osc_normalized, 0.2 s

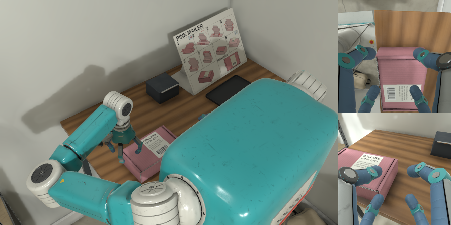R 311 -176 948, 91 28 -31, -1 -73 -68, 50, tips 0 -32 123, 31 0 124, 0 31 123, -32 0 123. L 403 108 971, 0 0 -100, 75 66 0, 69, tips 0 41 123, 42 0 124, 0 -41 123, -41 0 123. Base. Camera -217 481 1841, 52 -49 -70, -69 -72 -1

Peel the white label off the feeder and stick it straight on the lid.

done
